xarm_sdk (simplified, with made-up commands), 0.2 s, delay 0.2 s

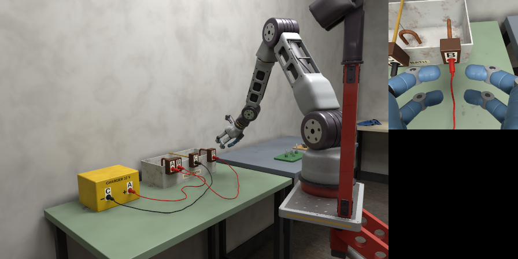R 770 -340 171, 66 -21 -72, -30 -96 0, 29, tips 18 -23 131, 18 23 131, -18 22 131, -18 -22 131. Base. Camera 127 1049 481, 50 -85 -15, -86 -50 -3
arm.set_servo_cartesian([770.0, -339.6, 171.4, 180.0, -43.9, -17.1])
arm.set_gripper_position(196)
arm.move_thumb(18.4, -22.6, 130.6)
arm.move_index(18.4, 22.5, 130.9)
arm.move_middle(-18.4, 21.5, 130.8)
arm.move_ring(-18.4, -21.5, 130.6)
base.move(0.0, 0.0, 0.0)

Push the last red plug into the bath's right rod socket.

arm.set_servo_cartesian([736.6, -331.6, 218.1, 179.7, -42.6, -17.0])
arm.set_gripper_position(248)
arm.move_thumb(18.4, -27.7, 130.3)
arm.move_index(18.4, 27.5, 130.6)
arm.move_middle(-18.4, 27.6, 130.8)
arm.move_ring(-18.4, -27.6, 130.6)
base.move(0.1, 0.0, 0.0)
